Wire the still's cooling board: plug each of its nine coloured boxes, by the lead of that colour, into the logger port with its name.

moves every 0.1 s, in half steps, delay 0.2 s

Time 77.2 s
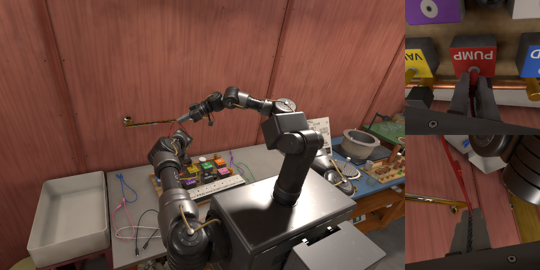C531 R481639504416554499501500400003e597606480 L481718507494594533402500482011e475633426

L500532500
L500534500
hold
hold
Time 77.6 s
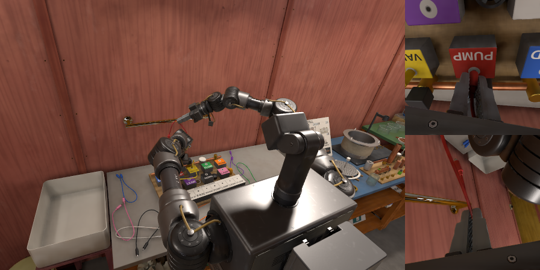C531 R481639504416554499501500400003e597607480 L481719507494594533402500481011e476633426

hold
hold
hold
hold
L500530500
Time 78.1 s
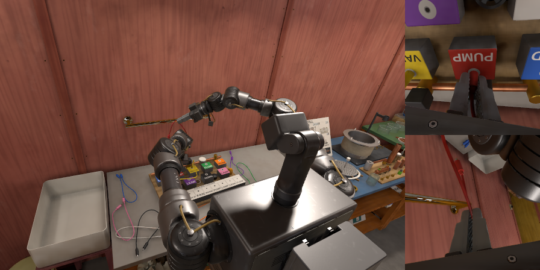C531 R481639504416554499501500400003e597607480 L481719507494594533402500482011e476634426

L500532500
L500532500
L500534500
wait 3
L500522500497500498516
L500512500
L500510500
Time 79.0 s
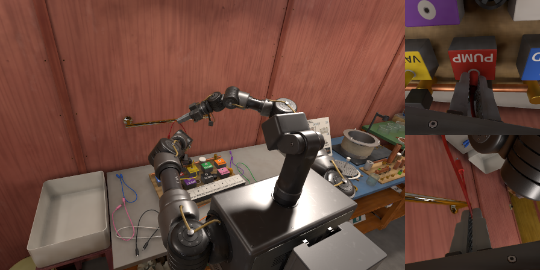C531 R481639504416554499501500400003e597607480 L480720507494594533402500482011e476634426

L499500502
hold
hold
hold
